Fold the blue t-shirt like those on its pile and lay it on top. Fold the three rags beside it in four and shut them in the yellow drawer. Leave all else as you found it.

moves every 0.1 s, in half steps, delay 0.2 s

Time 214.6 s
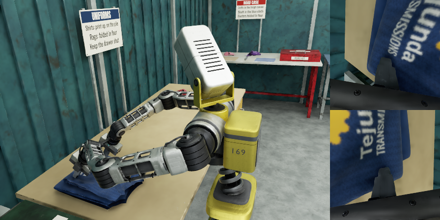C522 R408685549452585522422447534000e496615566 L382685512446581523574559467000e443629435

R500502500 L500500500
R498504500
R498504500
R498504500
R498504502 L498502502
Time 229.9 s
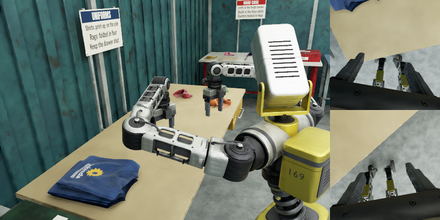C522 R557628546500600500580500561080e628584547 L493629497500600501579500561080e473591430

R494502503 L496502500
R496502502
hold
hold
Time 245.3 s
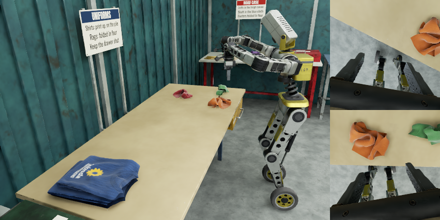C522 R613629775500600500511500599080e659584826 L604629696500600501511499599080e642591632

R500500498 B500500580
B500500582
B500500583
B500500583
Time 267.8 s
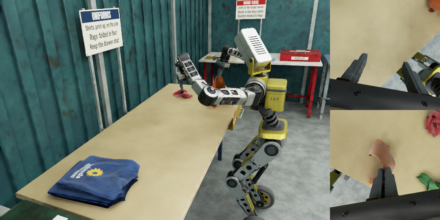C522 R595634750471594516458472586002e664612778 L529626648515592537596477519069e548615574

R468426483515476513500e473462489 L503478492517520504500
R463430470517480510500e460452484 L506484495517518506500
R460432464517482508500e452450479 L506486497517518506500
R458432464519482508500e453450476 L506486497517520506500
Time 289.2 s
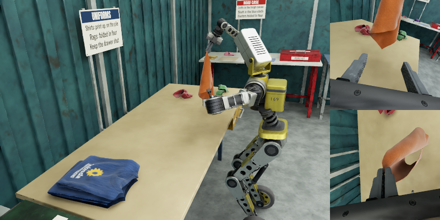C522 R572586742454586520587549491002e648580760 L568660682504518598600500496069e554623561

R498500500488520503500 L500502498502492500500
R498500502488518505500 L500504498500492498500
R498500502494510503500 Le500500500
R500500500498504500500
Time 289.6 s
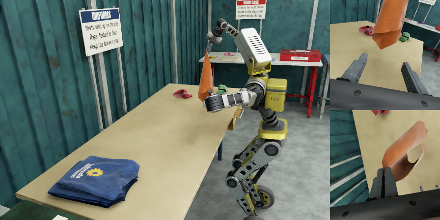C522 R571586742454587520583550475002e648579759 L567660681499517599600500501069e554621562

hold
hold
hold
hold
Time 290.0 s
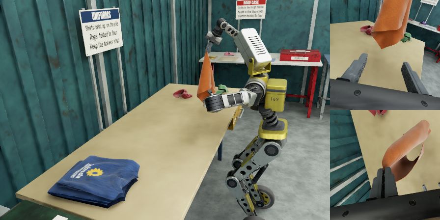C522 R571586742454587520582550473002e648580759 L567660681499517599600499502069e554621562

hold
hold
hold
hold
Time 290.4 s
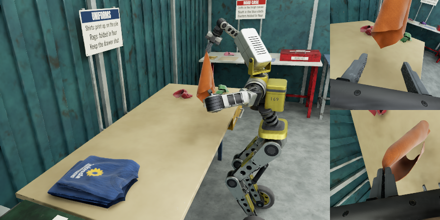C522 R571586742454587520583550473002e648579759 L567660681499517599600499501069e554621562

hold
hold
hold
hold
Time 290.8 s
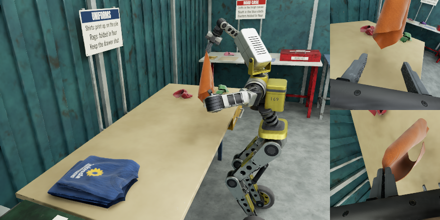C522 R571586742454587520583550473002e648580759 L567660681499517599600499501069e554621562

hold
hold
hold
hold
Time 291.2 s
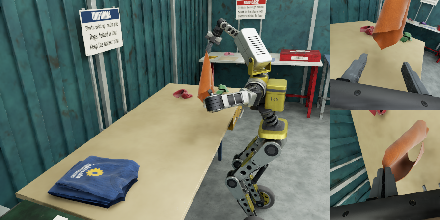C522 R571586742454587520583550473002e648580759 L567660681499517599600499501069e554621562

hold
hold
hold
hold
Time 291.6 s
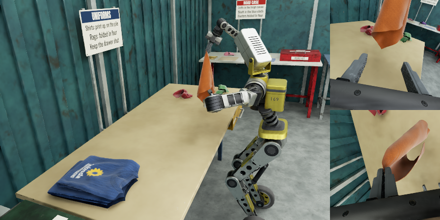C522 R571586742454587520583550473002e648580759 L567660681499517599600499501069e554621562

hold
hold
hold
hold
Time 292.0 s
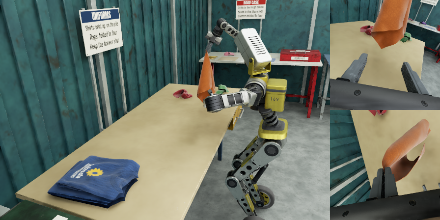C522 R571586742454587520583550473002e648580759 L567660681499517599600499501069e554621562

hold
hold
hold
hold
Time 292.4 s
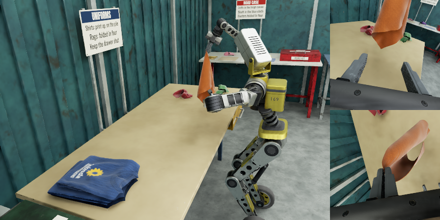C522 R571586742454587520583550473002e648580759 L567660681499517599600499501069e554621562

hold
hold
hold
hold
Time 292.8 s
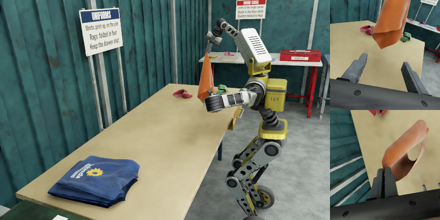C522 R571586742454587520583550473002e648580759 L567660681499517599600499501069e554621562

hold
hold
hold
hold
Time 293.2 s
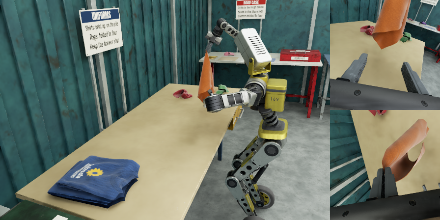C522 R571586742454587520583550473002e648580759 L567660681499517599600499501069e554621562

hold
hold
hold
hold
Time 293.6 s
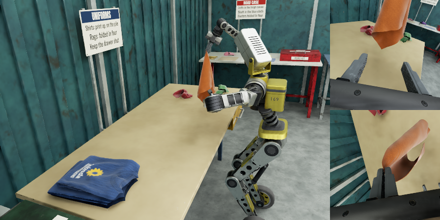C522 R571586742454587520583550473002e648580759 L567660681499517599600499501069e554621562

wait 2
R498502502508494495500
R497502506513488493500
R497504506515486490500
R497504506515486490500
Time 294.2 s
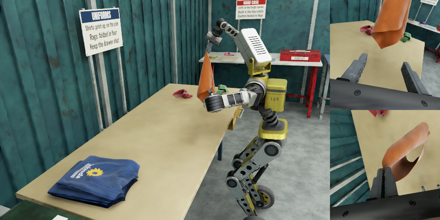C522 R571586743456587522585548479002e647579759 L567660681499517599600499501069e554621562

R497502506515488488500
R495502509515488488500
R495502507515486490500
R497502506515486490500
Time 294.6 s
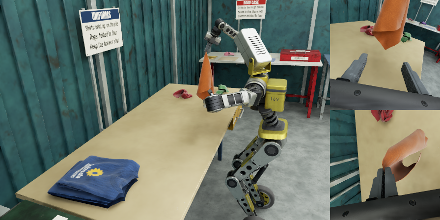C522 R570587744461588528590543493002e645578757 L567660681499517599600499501069e554621562

R497502506515486490500
R497502506517486490500e497492490
R497502506517486490500
R497502506515488490500
